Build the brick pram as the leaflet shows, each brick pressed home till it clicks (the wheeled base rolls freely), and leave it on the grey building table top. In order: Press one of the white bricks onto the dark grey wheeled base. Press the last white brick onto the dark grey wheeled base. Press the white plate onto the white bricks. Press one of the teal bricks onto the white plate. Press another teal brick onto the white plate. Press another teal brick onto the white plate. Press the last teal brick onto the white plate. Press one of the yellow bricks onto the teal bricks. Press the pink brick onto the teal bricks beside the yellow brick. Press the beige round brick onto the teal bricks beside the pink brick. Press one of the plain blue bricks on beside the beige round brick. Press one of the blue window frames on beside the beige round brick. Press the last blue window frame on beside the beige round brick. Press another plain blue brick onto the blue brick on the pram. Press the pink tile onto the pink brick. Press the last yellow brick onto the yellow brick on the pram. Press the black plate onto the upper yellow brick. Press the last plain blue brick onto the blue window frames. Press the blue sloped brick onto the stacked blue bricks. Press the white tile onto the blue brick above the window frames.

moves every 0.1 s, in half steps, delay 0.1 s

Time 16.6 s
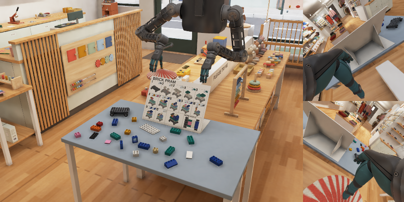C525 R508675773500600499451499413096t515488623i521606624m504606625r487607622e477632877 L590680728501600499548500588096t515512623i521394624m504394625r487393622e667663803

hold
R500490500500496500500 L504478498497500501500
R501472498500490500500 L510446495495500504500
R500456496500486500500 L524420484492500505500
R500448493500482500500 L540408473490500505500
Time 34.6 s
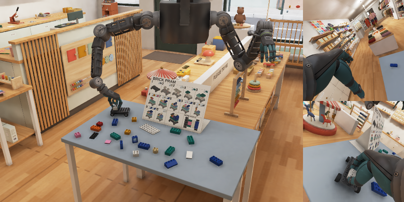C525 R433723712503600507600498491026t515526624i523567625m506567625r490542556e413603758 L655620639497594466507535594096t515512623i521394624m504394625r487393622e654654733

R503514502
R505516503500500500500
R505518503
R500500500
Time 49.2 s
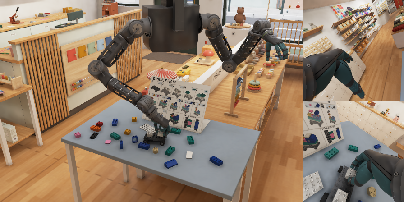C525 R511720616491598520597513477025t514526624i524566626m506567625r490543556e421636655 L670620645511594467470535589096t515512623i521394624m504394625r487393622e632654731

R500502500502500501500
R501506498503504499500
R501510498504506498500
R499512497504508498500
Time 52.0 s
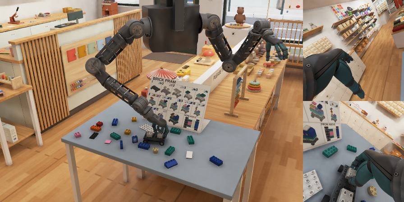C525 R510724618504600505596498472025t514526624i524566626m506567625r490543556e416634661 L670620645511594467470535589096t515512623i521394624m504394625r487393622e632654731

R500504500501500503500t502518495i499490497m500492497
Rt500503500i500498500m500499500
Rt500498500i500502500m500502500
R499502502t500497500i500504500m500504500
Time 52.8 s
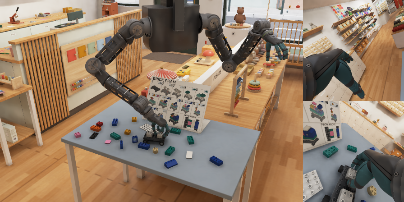C525 R510723618503600505596499472046t514516624i524577625m506577625r490542559e416634661 L670620645511594467470535589096t515512623i521394624m504394625r487393622e632654731

R500476500r500499505
R500478500i500499500r500499504
R498486499
Rr500500501
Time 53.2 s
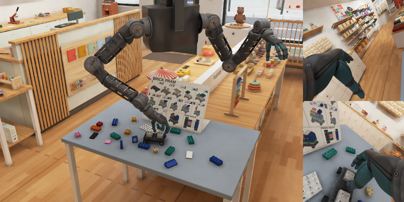C525 R510718618502600505596499473048t515515624i524578626m506578626r490540565e414632661 L670620645511594467470535589096t515512623i521394624m504394625r487393622e632654731

Rr500500501
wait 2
Rt501498501i499504501m500496498
Rt500489501i496513501m499482488
Rt500480501i493522500m499469469
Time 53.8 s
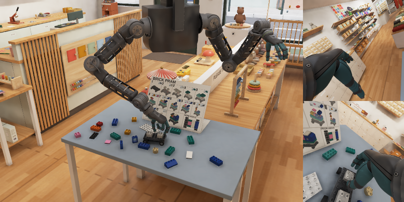C525 R510718618503600505596499472047t515515624i524578626m506577626r490540566e414632661 L670620645511594467470535589096t515512623i521394624m504394625r487393622e632654731

Rt500478499i494521498m500474460
Rt501483498i495514497m501486463
Rm501496480
Rt500496499m501499492
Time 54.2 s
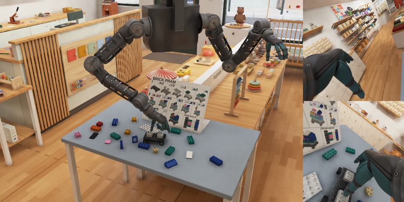C525 R510718618503600505596499472067t515491624i517603625m505545583r490540566e414632661 L670620645511594467470535589096t515512623i521394624m504394625r487393622e632654731

Rm500500497
hold
Rt500505501i500498501m500500499
R497492508503492499500t500517501i500488501
R491482518506482499500t500516501
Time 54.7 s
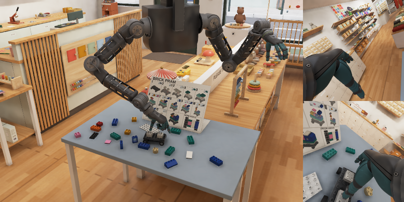C525 R510718618503600505596499472070t515489623i515604624m506544574r490540566e414632661 L670620645511594467470535589096t515512623i521394624m504394625r487393622e632654731

R484480530507474497500t500513500i500488500
R480490540508468498500t500511500i500489500
R479498546510466499500t500507500i500490500
R482500545512466500500t500506500i500496500
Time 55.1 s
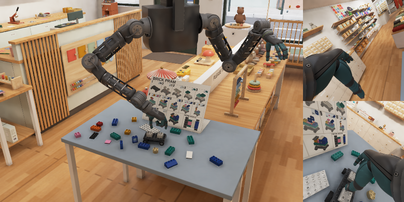C525 R507715624502600509599499489043t515507624i516587626m506544574r490540566e411627658 L670620645511594467470535589096t515512623i521394624m504394625r487393622e632654731

R479502546512466500500t500502500
R479502546512466500500t500508500i500494500m500500499r500500499
R479506546511466502500t500499500i500499500m500499500r500499500
R480508544510466504500t500507499i500492499m500500499r500500499
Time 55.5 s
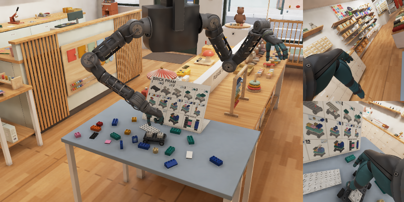C525 R503715634499599517599499513034t515514624i516582626m506544574r490540566e411625657 L670620645511594467470535589096t515512623i521394624m504394625r487393622e632654731

R482510545510466504500t500497500i500502500m500500501r500500501
R482512545510464504500
R483516543510464504500
R482522541508466505500
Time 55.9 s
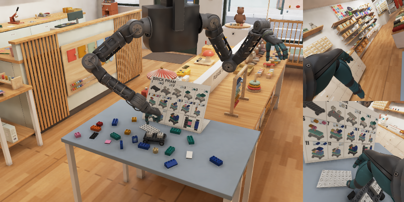C525 R498717644492597522593499538032t515514624i515580626m506544574r490540566e412627656 L670620645511594467469535589096t515512623i521394624m504394625r487393622e632654731

R485528535508466505500
R487536532508466505500
R494538522508468505500
R496538514506472506500
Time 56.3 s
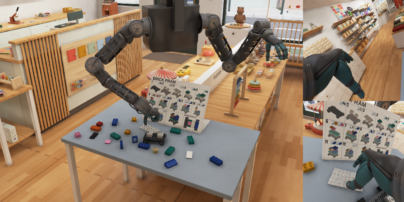C525 R495723651483595525581499559034t515513624i516581626m506544574r490540566e417632655 L670620645511594467469535589096t515512623i521394624m504394625r487393622e632654731

R499526506504482505500
hold
hold
hold
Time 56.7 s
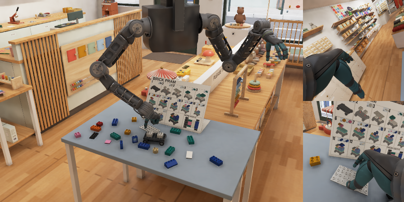C525 R494729653476594525572499570034t515513624i516581626m506544574r490540566e422637654 L670620645511594467470535589096t515512623i521394624m504394625r487393622e632654731

hold
R501504498
R499508497
R499510497
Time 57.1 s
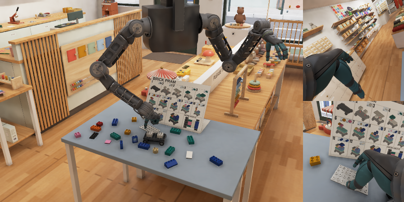C525 R494729653476594525572499570034t515513624i516581626m506544574r490540566e422638654 L670620645511594467470535589096t515512623i521394624m504394625r487393622e632654731

R499510497
R499512497
R499512497
R501512498
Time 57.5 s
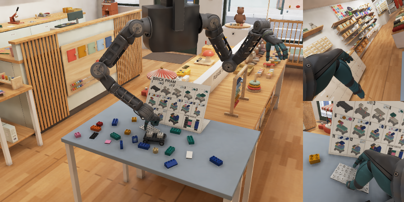C525 R494731653476594525572499570034t515513624i516581626m506544574r490540566e423639654 L670620645511594467470535589096t515512623i521394624m504394625r487393622e632654731

R500512500
R500512500
R500512500
R500498500i499500500
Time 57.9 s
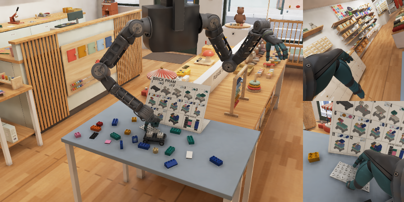C525 R494733652477594525572499570035t516513624i516581626m506544574r490540566e424640654 L670620645511594467470535589096t515512623i521394624m504394625r487393622e632654731

Ri499499500
Rt498501500
Rt499501500
hold
hold
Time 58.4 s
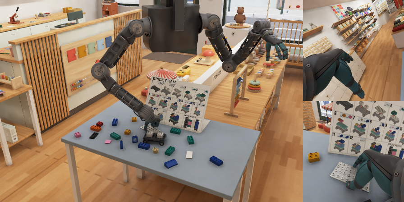C525 R494733652476594525572499570034t515512624i515580626m506544574r490540566e424640654 L670620645511594467470535589096t515512623i521394624m504394625r487393622e632654731

Ri500495500
Rt499500500
R500502500i500495500
Ri500495500
Ri500495500
Ri500494500
R498504499t500501500i500494500
Ri500494500
Rt500504500i500495499r500500499
R498502499t500509499i500491498m500500497r500500497
hold
Rt500509499i501491498m500500497r500500497
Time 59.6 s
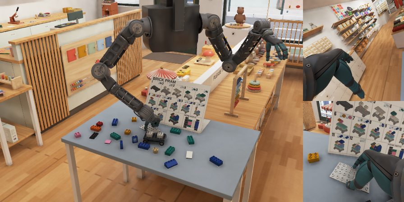C525 R494733653477594526572499570031t515513624i515575626m506544574r490540565e424640654 L670620645511594467470535589096t515512623i521394624m504394625r487393622e632654731

Rt500510499i502488498m500500497r500500497
Rm500500497r500500497
Ri501488498m500500497r500500497
R500494500
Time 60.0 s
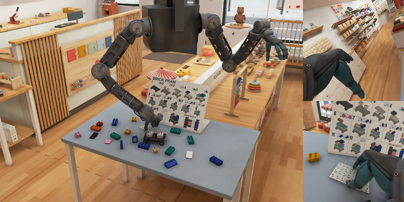C525 R494733652476594525572499570029t516515624i515575625m506544569r490540561e424640654 L670620645511594467470535589096t515512623i521394624m504394625r487393622e632654731

R497482501m500500497r500501497
R498462499
R498442499498496499500
R503432488497488501500m500500497r500501498
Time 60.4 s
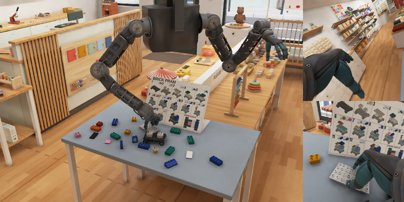C525 R494729653476594525572499570029t516515624i515575625m506544566r490541558e422638654 L670620645511594467470535589096t515512623i521394624m504394625r487393622e632654731

R510438469498476503500
R518452448497468505500
R522468434495464504500m500501499r500501499
R520482426493462503500
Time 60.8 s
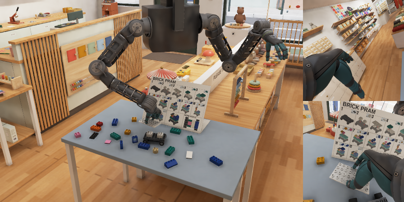C525 R496716646472594519561502579029t516514624i515574625m506544563r490542556e423635649 L670620645511594467469535589096t515512623i521394624m504394625r487393622e632654731

R521492424493462503500
R523496425493464503500
R522500431493466503500
R517506442493472503500
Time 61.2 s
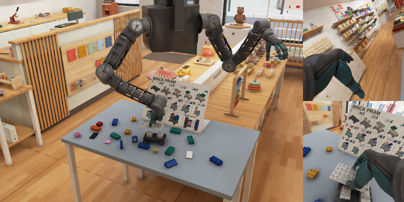C525 R500714631467594506538507592030t516514624i515574625m506545563r490543555e435638640 L670620645511594467469535589096t515512623i521394624m504394625r487393622e632654731

R510516461496480502500
R505520480497488501500
hold
R501504498
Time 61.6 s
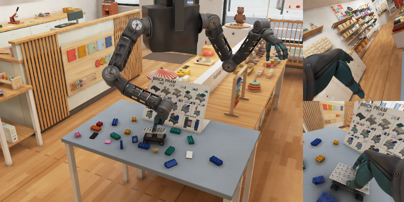C525 R502716621465594498523510597030t516514624i515574625m506545563r490543555e443640636 L670620645511594467470535589096t515512623i521394624m504394625r487393622e632654731

hold
hold
R502500501499498502500
R502504504496498507500
R506508506495498508500
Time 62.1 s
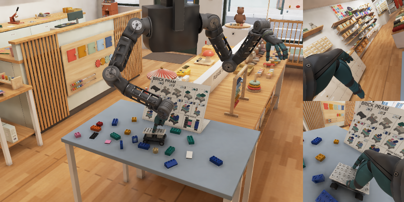C525 R502717621465593497522511597030t516514624i515574625m506545563r490543555e444640636 L670620645511594467470535589096t515512623i521394624m504394625r487393622e632654731

R504510505
R502508501
R499506497
R499502497
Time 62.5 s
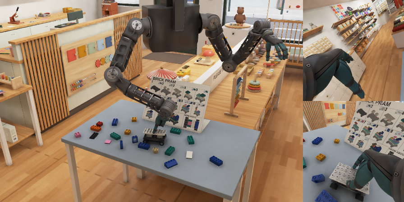C525 R503718622461592495520514597030t516514624i515574625m506545563r490543555e446641636 L670620645511594467470535589096t515512623i521394624m504394625r487393622e632654731

R499502494
hold
R497502493506502499500
R498502492514502497500
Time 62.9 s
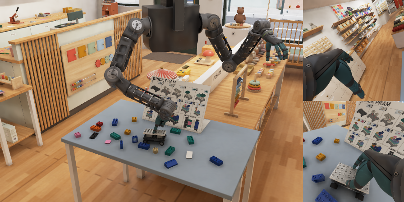C525 R503719622461592495520514597030t516515624i515575625m506545563r490543555e446641635 L670620645511594467470535589096t515512623i521394624m504394625r487393622e632654731

R498504492517500496500
R498504496514500497500
R496508500508500498500
R496512502
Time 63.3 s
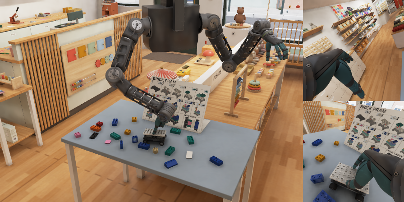C525 R503719621463593504521504598030t516515624i515575625m506545563r490543555e448641635 L670620645511594467470535589096t515512623i521394624m504394625r487393622e632654731

R497516505
R496520507
R493522507
R493524507
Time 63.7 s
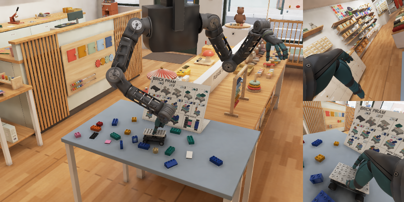C525 R503719621464593506521502598030t517514624i516575625m506545563r490543555e448641635 L670620645511594467470535589096t515512623i521394624m504394625r487393622e632654731

R496526507
R501500503
R500500500
hold
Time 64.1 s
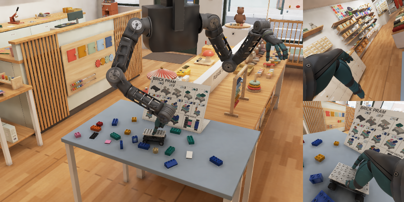C525 R503720621464593506521502598030t517514624i516574625m506545563r490543555e448642635 L670621645511594467470535589096t515512623i521394624m504394625r487393622e632654731

hold
hold
hold
hold
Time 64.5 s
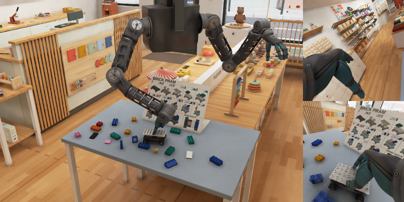C525 R503720621464593506521502598030t516514624i515574625m506545563r490543555e448642635 L670620645511594467470535589096t515512623i521394624m504394625r487393622e632654731

hold
R498506499502500501500
R497506498504500500500
R496510500504500500500
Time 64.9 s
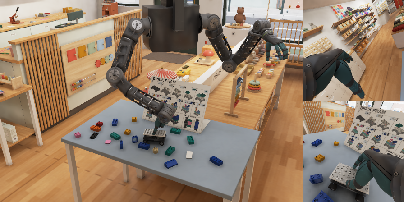C525 R503720621463593506521502598030t516514624i515574625m506545563r490543555e449642635 L670620645511594467470535589096t515512623i521394624m504394625r487393622e632654731

R495514504
R494518506
R496520507
R496524507
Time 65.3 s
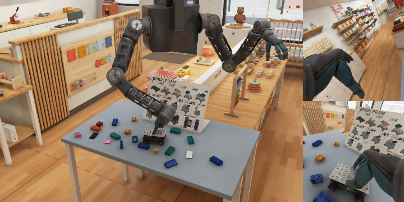C525 R503720621463593508521500598030t517515624i516575625m506545563r490543555e449642635 L670620645511594467470535589096t515512623i521394624m504394625r487393622e632654731

R495528508
R492532509
R491536511
R502500504500500500500
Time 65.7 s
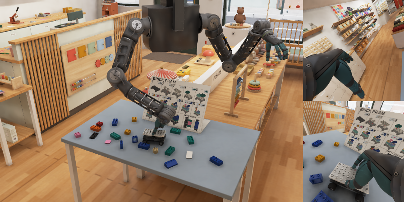C525 R503720621463593508521499598030t519514624i517574625m506545563r490543555e450642635 L670620645511594467469535589096t515512623i521394624m504394625r487393622e632654731

R502500504
hold
hold
hold
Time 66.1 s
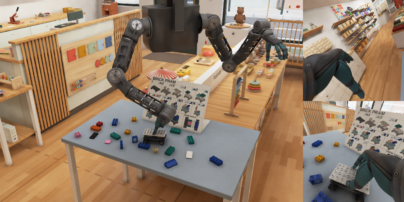C525 R503720622463593508520500598030t517514624i515574625m506545563r490543555e450642635 L670620645511594467470535589096t515512623i521394624m504394625r487393622e632654731

hold
R499506502
Rt499508499i500493499m500500502r500500502
Rt499502500i500501500m500499506r500499505
